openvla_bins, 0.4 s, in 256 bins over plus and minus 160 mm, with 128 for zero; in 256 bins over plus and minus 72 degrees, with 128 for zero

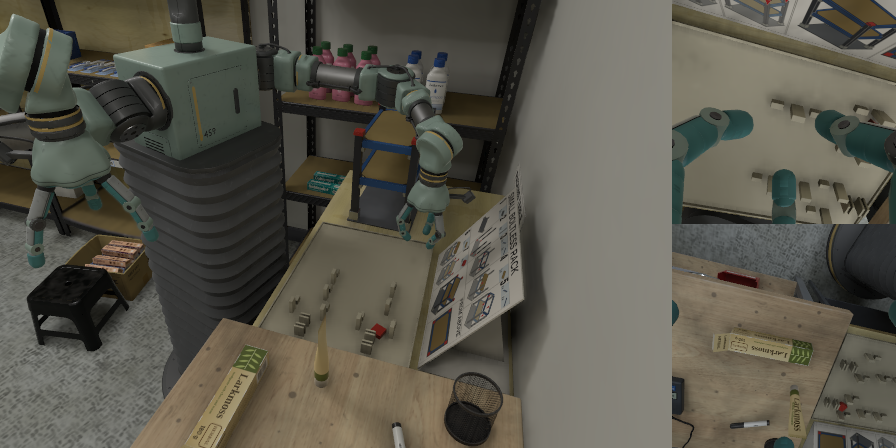R -350 8 615, -3 82 57, 56 -46 69, 142, tips 0 -82 147, 71 41 147, -71 41 147. L 206 29 1018, -5 83 56, 46 51 -72, 48, tips 0 32 147, 28 -16 147, -27 -16 146. Base. Camera 781, 3 -82 -57

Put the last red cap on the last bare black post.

128 128 128 128 128 128 255 128 128 128 128 128 128 128 128 128 83 194 100 129 119 121 85 128 128 128 128 128 128 128 128 128 128 128 128
